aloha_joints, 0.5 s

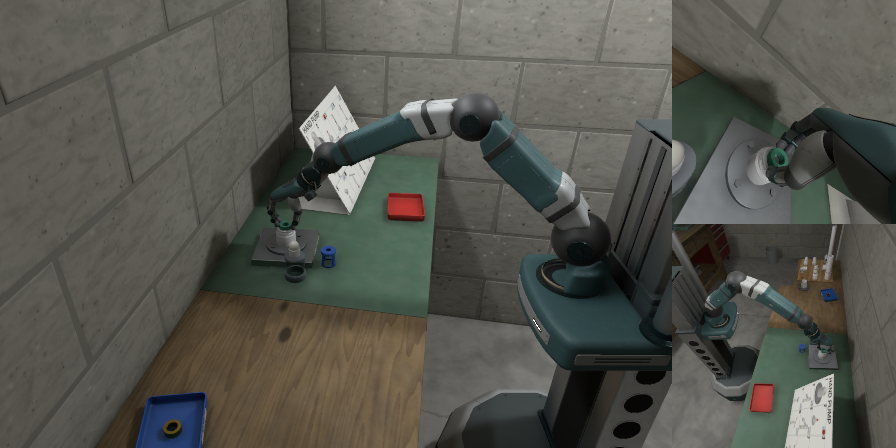R joints 23 41 79 21 0, 708 -258 848, 3 -2 -100, 92 -39 4, 29, tips 16 26 124, 21 69 126, 4 70 125. Torso joints 485. Base. Camera 566 937 1572, 1 -85 -52, -100 -1 0
[0.401, 0.719, 1.383, 0.359, -0.005, 0.30, 0.016, 0.026, 0.124, 0.021, 0.069, 0.126, 0.004, 0.070, 0.125, 0.485, 0.000, 0.000, 0.000]

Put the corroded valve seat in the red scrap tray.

[0.401, 0.718, 1.383, 0.358, -0.005, 0.10, 0.016, 0.035, 0.122, 0.021, 0.062, 0.124, 0.004, 0.065, 0.124, 0.485, 0.000, 0.000, 0.000]
